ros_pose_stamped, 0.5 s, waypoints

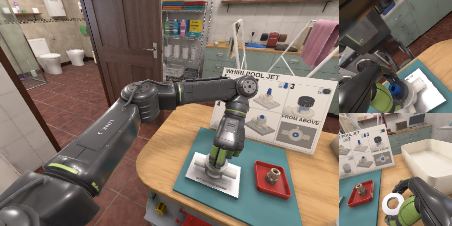R 421 -248 69, 25 70 -67, 94 -33 0, 53, tips 15 11 125, 24 79 125, 6 79 125, -10 42 56, -22 42 51. L 445 77 104, 0 0 -100, 100 8 0, 42, tips 16 -19 124, 24 -75 126, 5 -75 125, -10 -43 56, -22 -42 51. Base. Camera 96 44 484, 71 43 -56, 52 -85 0
right_pose: {position: {x: 0.4212, y: -0.2485, z: 0.0692}, orientation: {x: -0.745, y: -0.530, z: -0.331, w: 0.234}}
right_gripper: {position: 0.0528}
right_thumb: {thumb_x: 0.0151, thumb_y: 0.0115, thumb_z: 0.1246}
right_index: {index_x: 0.0236, index_y: 0.0790, index_z: 0.1251}
right_middle: {middle_x: 0.0058, middle_y: 0.0795, middle_z: 0.1250}
right_ring: {ring_x: -0.0104, ring_y: 0.0422, ring_z: 0.0563}
right_little: {little_x: -0.0218, little_y: 0.0416, little_z: 0.0515}
left_pose: {position: {x: 0.4454, y: 0.0766, z: 0.1041}, orientation: {x: 0.678, y: 0.735, z: 0.000, w: 0.003}}
left_gripper: {position: 0.0417}
left_thumb: {thumb_x: 0.0161, thumb_y: -0.0186, thumb_z: 0.1242}
left_index: {index_x: 0.0245, index_y: -0.0751, index_z: 0.1257}
left_middle: {middle_x: 0.0054, middle_y: -0.0754, middle_z: 0.1253}
left_ring: {ring_x: -0.0104, ring_y: -0.0434, ring_z: 0.0556}
left_little: {little_x: -0.0222, little_y: -0.0420, little_z: 0.0511}
base: {forward: 0.0000, left: 0.0000, turn_left: 0.000}

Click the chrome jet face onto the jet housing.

right_pose: {position: {x: 0.4217, y: -0.2488, z: 0.0701}, orientation: {x: -0.746, y: -0.527, z: -0.336, w: 0.230}}
right_gripper: {position: 0.0382}
right_thumb: {thumb_x: 0.0176, thumb_y: 0.0505, thumb_z: 0.1145}
right_index: {index_x: 0.0218, index_y: 0.0584, index_z: 0.1210}
right_middle: {middle_x: 0.0054, middle_y: 0.0590, middle_z: 0.1190}
right_ring: {ring_x: -0.0106, ring_y: 0.0424, ring_z: 0.0559}
right_little: {little_x: -0.0214, little_y: 0.0415, little_z: 0.0515}
left_pose: {position: {x: 0.4454, y: 0.0766, z: 0.1041}, orientation: {x: 0.723, y: 0.691, z: 0.000, w: 0.000}}
left_gripper: {position: 0.0275}
left_thumb: {thumb_x: 0.0123, thumb_y: -0.0557, thumb_z: 0.1113}
left_index: {index_x: 0.0214, index_y: -0.0537, index_z: 0.1204}
left_middle: {middle_x: 0.0053, middle_y: -0.0564, middle_z: 0.1190}
left_ring: {ring_x: -0.0106, ring_y: -0.0437, ring_z: 0.0554}
left_little: {little_x: -0.0218, little_y: -0.0420, little_z: 0.0512}
base: {forward: -0.0001, left: 0.0001, turn_left: 0.001}
